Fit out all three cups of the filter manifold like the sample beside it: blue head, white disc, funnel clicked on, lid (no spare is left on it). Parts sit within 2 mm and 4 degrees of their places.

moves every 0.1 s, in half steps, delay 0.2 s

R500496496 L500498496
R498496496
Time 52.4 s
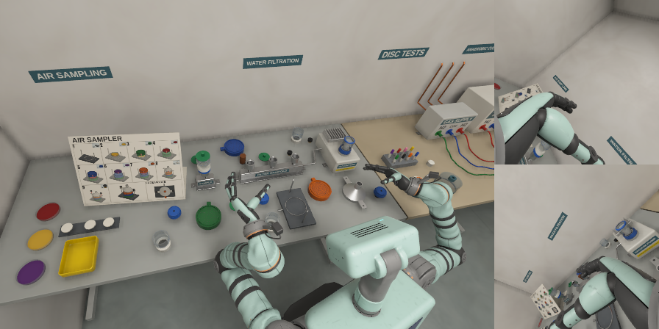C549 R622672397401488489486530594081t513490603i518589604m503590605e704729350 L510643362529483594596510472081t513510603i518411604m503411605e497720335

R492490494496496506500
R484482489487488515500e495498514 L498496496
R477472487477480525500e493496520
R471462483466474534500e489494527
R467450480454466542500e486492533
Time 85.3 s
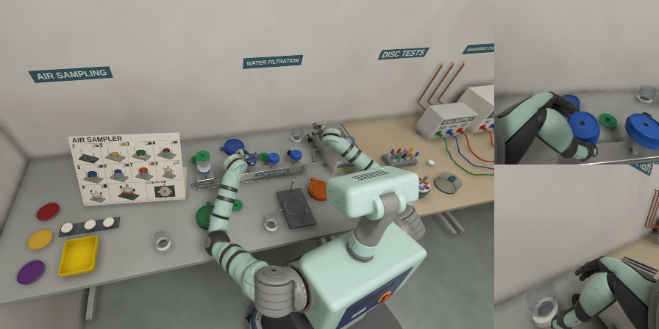C549 R596723507448570548567500574073t513497604i517582606m503581606e658711420 L516718451561572534550499413050t512494604i518432605m503432605e487721351

L498512496502500496500t501488500i499508500m501504500
L498512496502500496500t501489500i500507500m501503500
L500510498t501490500i500506500
L500506498t501491500i500506499
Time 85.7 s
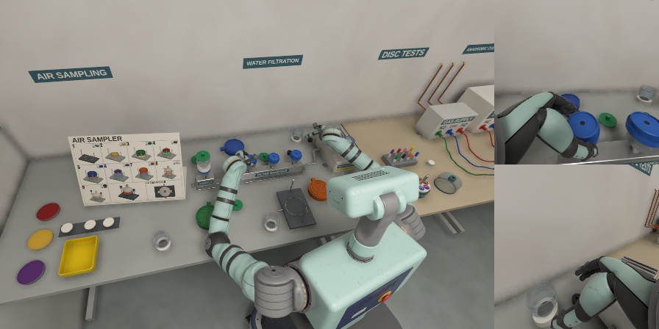C549 R596723507448570548567500574073t513497604i517582606m503581606e658711420 L516720451562570535550499413050t513494605i517432606m503432605e487723350

Lt501493500i500505499m500502499
L502500498t500498500i500502500m500501500
L502502498t500501500i500499500m500499500
Lt500501500i500498500m500498500
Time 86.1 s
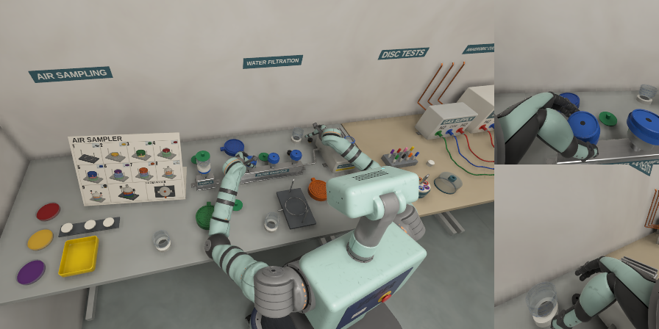C549 R596723507448570548567500574073t513497604i517582606m503581606e658711420 L516721451562570535550499413051t513495605i518432605m503432605e488724349

L498494496t500502500i500498500m500498500
L492470494t500502500i500497500m500497500
L483446485500498500500t500497500i500501500m500501500
L468440466500486500500t500495500i500501500m500501500
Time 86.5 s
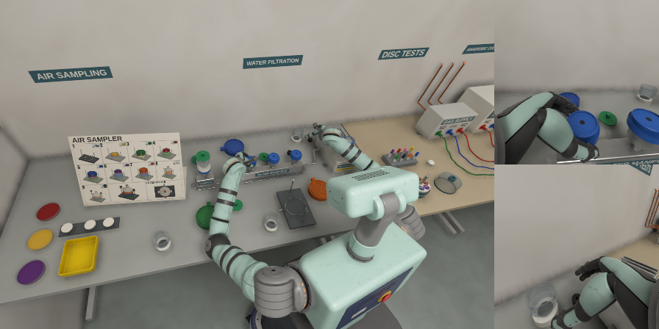C549 R596723507448570548567500574073t513497604i517582606m503581606e658711420 L516719451562570535550499413055t513497605i518429606m503429605e487723350

L452446448500472500500
L443468431500466500500t500499500e472514459
L436492421500464500500t500495500i500504500m500502500e475526443
L432506419500464500500t500498500i500501500m500501500
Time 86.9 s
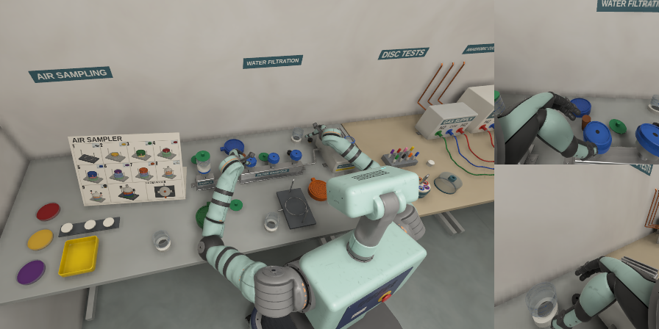C549 R597723507448570548567500574073t513497604i517582606m503581606e658711420 L506709441555570545564499423051t513493605i518430606m503430605e480722344

L432514421500464500500t500497500i500502500m500501500
L430520425498462500500t499500500i500498500m500499500
L429520427498462500500
L427520428498462500500
